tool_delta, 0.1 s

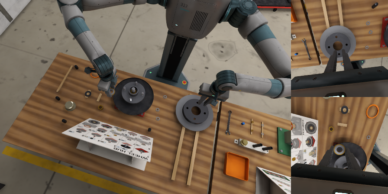R -143 866 403, -1 100 0, 28 1 96, 44. L 371 842 334, 0 100 0, -96 0 29, 20. Base. Camera 1044, 6 92 39, 100 -6 0

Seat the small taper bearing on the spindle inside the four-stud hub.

R442530470499500500490 L500500500 B500500500
